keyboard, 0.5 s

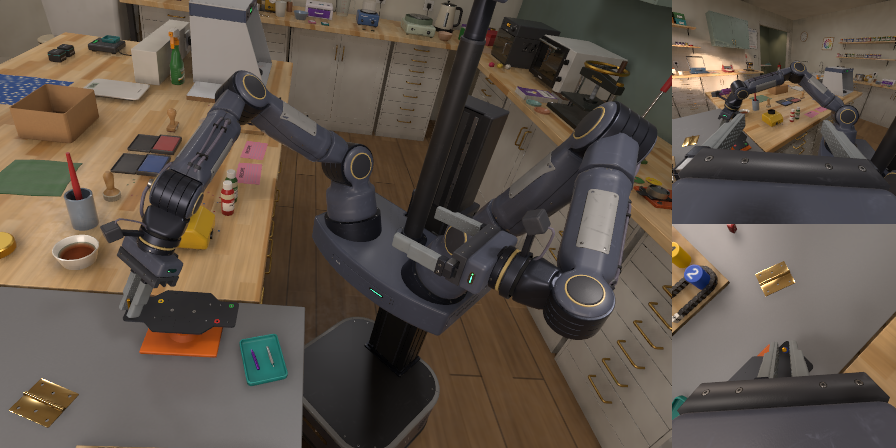R -282 614 524, -31 87 -39, -78 0 62, 15. L 185 361 513, -74 7 67, 67 3 74, 110. Camera 702, 8 59 81, 99 -14 0

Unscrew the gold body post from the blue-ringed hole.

R> s1 e51
